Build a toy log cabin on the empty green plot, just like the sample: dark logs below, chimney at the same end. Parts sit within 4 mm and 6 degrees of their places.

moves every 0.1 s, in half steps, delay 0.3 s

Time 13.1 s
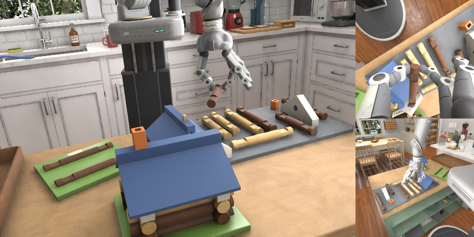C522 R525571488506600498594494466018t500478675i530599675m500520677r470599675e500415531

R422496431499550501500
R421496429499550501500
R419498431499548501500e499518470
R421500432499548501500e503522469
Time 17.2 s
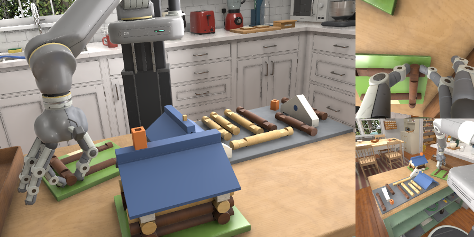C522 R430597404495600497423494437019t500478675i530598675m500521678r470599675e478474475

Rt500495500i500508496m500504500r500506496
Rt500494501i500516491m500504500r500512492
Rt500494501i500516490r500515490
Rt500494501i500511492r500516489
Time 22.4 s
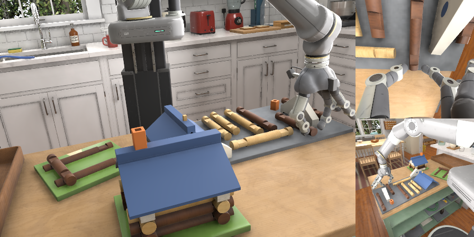C522 R592596451506600503592494538034t500470676i530625657m500527678r470619662e531473509

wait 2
Rt500504500m500496500
Rt500505500m500495500
Rm500495500
Rt500505500m500495500
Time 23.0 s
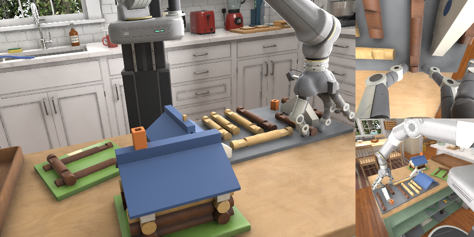C522 R592597451506600503592494538034t500470676i530625657m500527678r470619662e531474508

Rt500505500m500495500
Rt500505500m500495500
Rt500509497i500497502m500486495r500504496
Rt500518492i500494505m500471486r500501499
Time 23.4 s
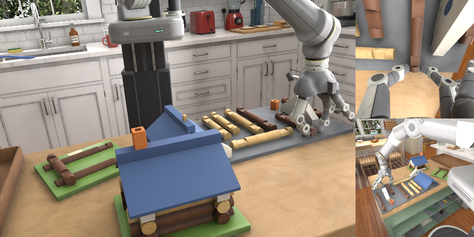C522 R592597451506600502592494538024t500474676i530625657m500522678r470619662e531474508

R501498501t500526487i500493506m500460477r500497502
R501482501i500492506m500461479r500495504
R499460499t500526489i500492506m500460479r500495504
R493434498i500492506r500497502
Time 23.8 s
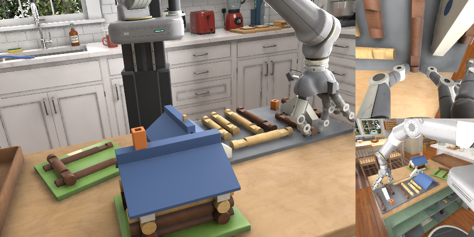C522 R592598451506600503592494538020t500477676i530622659m500520678r470618663e531474508

R482418498i500492505r500498501
R461416494500498500500i500492505r500498501
R438424488501496501500i500492505r500497502
R420436483501494501500i500492505r500495503
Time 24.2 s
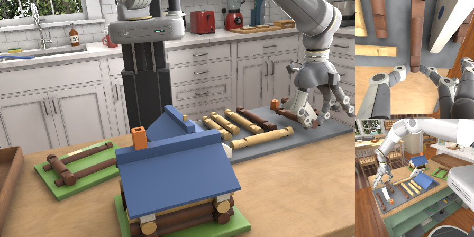C522 R592589451506600502592494538018t500478675i530613666m500519678r470610669e530468509

R408450483501494501500i500492505r500495503e455434499
R401464481501494501500
R400472480503494503500r500497501
R397478480503494503500
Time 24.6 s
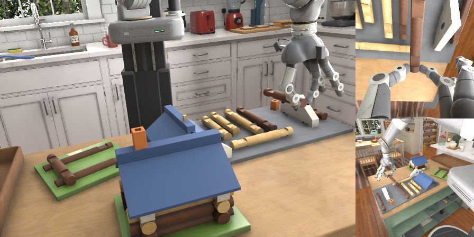C522 R580573449506600502591493541018t500478675i530604672m500519678r470607671e521450510

R397484480501494501500r500497501
R398488481501494501500i500500499r500495502
R398490481501494501500e455474491
R398494481501494501500r500494502
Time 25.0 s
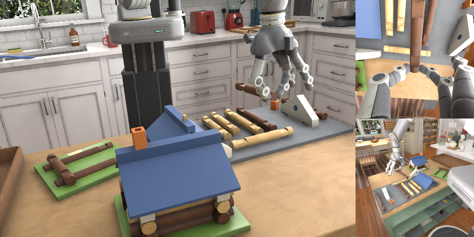C522 R557566444505600503589494545018t500478675i530598676m500519678r470602673e510438508

R396496481501494501500i500497501
R396498481501494501500
R396502481501494501500
R398502481501494501500
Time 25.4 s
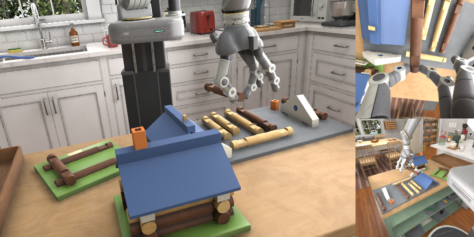C522 R535564440505600504587494549018t500478675i530598675m500519678r470597675e498432506

R398504481501494501500e458496485
R397508480501494501500e461500485
R397510480501494501500
R398514481501494501500
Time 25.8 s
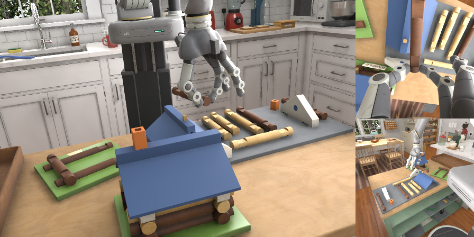C522 R512564436505600505584494553018t500478675i530595676m500519678r470594676e486429502

R400518483501494501500
R400524483500494503500
R401530481
R408542483500496500500e460528470
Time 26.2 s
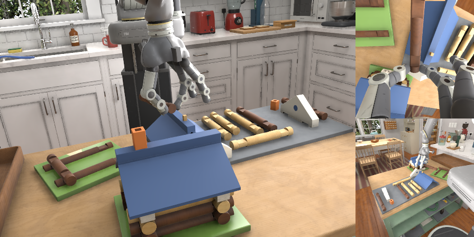C522 R489566432504600506581493558018t500478675i530595676m500519678r470594676e476429498

R415554484500494500500
R435566488
R458570491499498501500
R480560497
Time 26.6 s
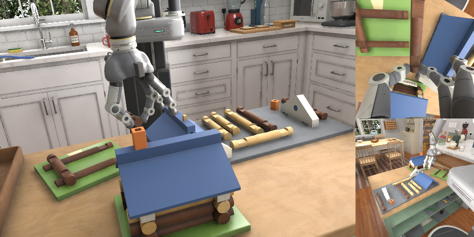C522 R467574428503600506579494561018t500478675i530595676m500519678r470594676e466434492

R494542500
R499520501500500500500
hold
hold
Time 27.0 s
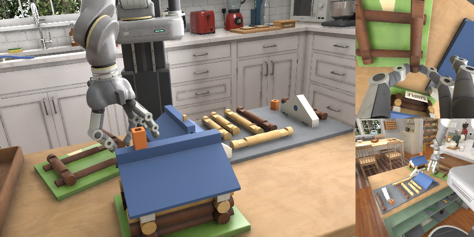C522 R457589426503600506578494563018t500478675i530595676m500519678r470594676e460445484

R500500500
hold
R499506499499500499500
R499510499497500497500
R497516500
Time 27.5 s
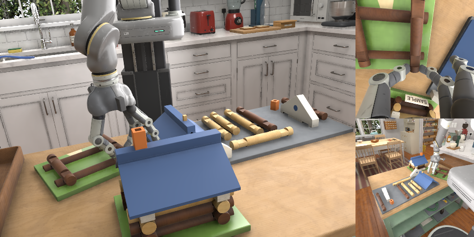C522 R457591426503600506578494563018t500478675i530595676m500519678r470594676e459446484

R500518500
R500516500
R500514500
R500512500
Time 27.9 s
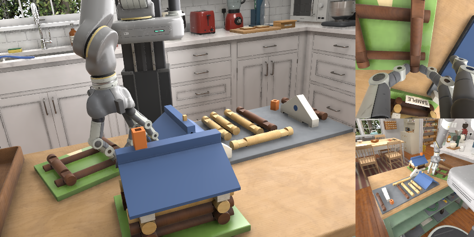C522 R456594425504600505578494563018t500478675i530595676m500519678r470594676e458448483

R500508500
hold
R500500500
hold
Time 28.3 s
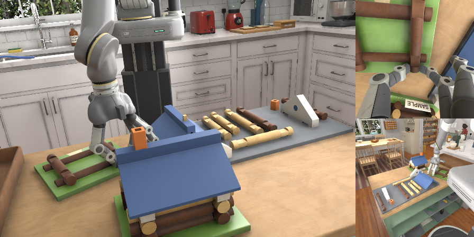C522 R456596425504600505578494563018t500478675i530595676m500519678r470594676e458449482

hold
Rt500513495m500478491
Rt500499500m500499500
Rt500498500m500501500
Rt500498500m500502500
Rt500497500m500503500
Rt500495500i500509496m500506500r500509496
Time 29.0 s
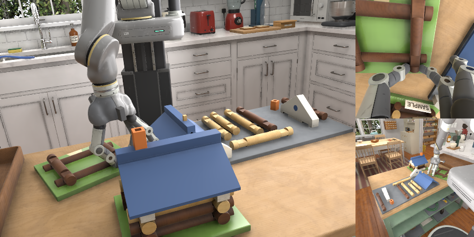C522 R456597425504600505578494563021t500476675i530595676m500521678r470594676e458450482

Rt500495500i500517491r500519490
Rt500497500i500517491
Ri500516489r500519488
Ri500514489r500513491
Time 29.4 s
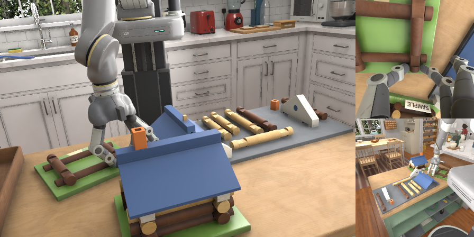C522 R456597425504600505578494563030t500472676i530599674m500525678r470598674e458450482

R500490500i500511491r500510492
R500474500i500508494r500505496
R506452506500502500500r500503497e511464520
R517430514e518446533
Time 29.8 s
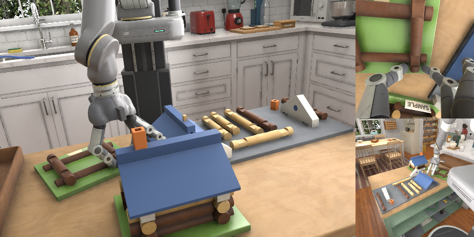C522 R456597425504600505578494563034t500470676i530619662m500528678r470621661e458450482

R538424528500502500500e523438541
R556434543501506499500e530438546
R571448554503508497500e535446544
R580462559503506497500e537454542
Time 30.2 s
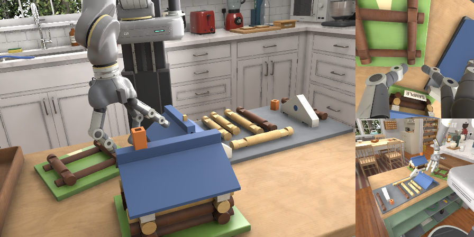C522 R459584427504600505578494562034t500470676i530625657m500528678r470624657e459442486

R582472562503506497500
R584480561503508497500
R582486562503508497500
R584490564503506497500
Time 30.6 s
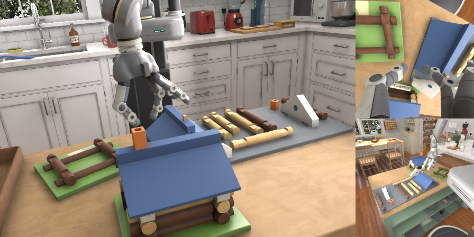C522 R475574440506600505581492558034t500470676i530624657m500528678r470625657e467429497

R585492565503506497500
R587494564501508499500
R584498564501508499500e543486533
R584500564501506496500e540490530
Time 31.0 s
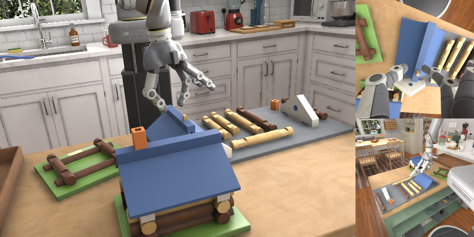C522 R494571454508599506584490553034t500470676i530624657m500528678r470625657e475422505

R584502564501506496500
R585502562501508496500
R587504564501508496500
R584506564503506497500
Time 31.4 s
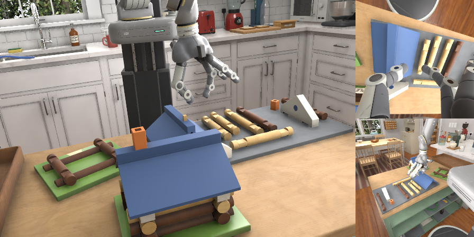C522 R513571468510599506587488548034t500470676i530624657m500528678r470625657e484419512

R584510564503506497500
R584512564500506497500
R582518562500508497500
R582524562501508496500e552518522
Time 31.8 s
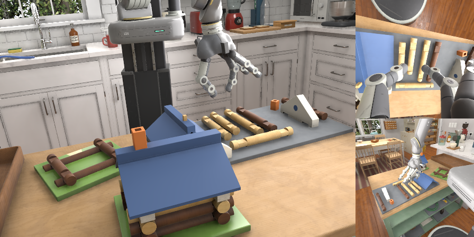C522 R532572482512599507589486543034t500470676i530624657m500528678r470625657e492418518

R574534556501506496500
R561548546500504497500
R542552532
R520546514500502497500
